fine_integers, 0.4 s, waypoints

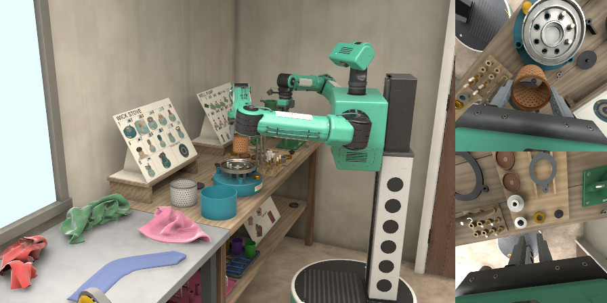R 363 -334 988, -1 1 -100, -29 -96 -1, 22. L 544 -28 984, -1 3 -100, 94 35 0, 68. Base. Camera 256 2037 1570, 16 -94 -30, -99 -17 0
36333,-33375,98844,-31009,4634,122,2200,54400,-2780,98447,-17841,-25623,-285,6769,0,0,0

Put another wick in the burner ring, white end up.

36326,-33352,98850,-31000,4633,125,2200,59191,-14450,90796,-20345,-23778,-293,5788,5,-1,2
